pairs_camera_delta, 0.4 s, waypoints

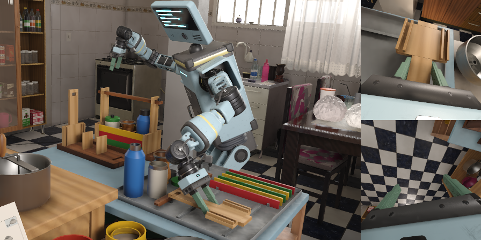R -384 -309 2281, -31 92 25, -13 22 -97, 110. L 97 283 1263, 52 83 -20, -57 16 -81, 50. Base. Camera 1397, 7 -97 -23

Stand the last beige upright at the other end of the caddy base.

R: position x=+0 y=+0 z=+0 | L: position x=-69 y=-119 z=+50 rotation rx=+5.1 ry=-25.7 rz=+7.1 grip=-10 | base forward=+0 left=+0 turn_left=+0.0
